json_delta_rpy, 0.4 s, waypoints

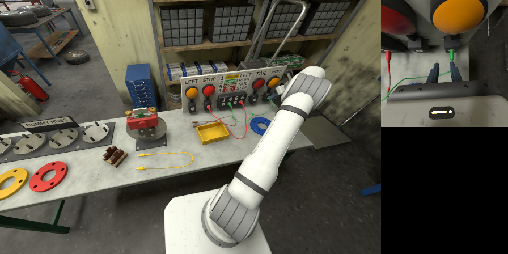R 622 -519 107, 48 5 -88, 11 -99 0, 27. Base. Head -10 49. Camera 1 135 654, 65 -12 -75, -18 -98 0

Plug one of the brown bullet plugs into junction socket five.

{"arm": {"position": {"x": -77.2, "y": 136.0, "z": 39.8}, "rotation": {"roll": -0.4, "pitch": 2.5, "yaw": 24.4}}}
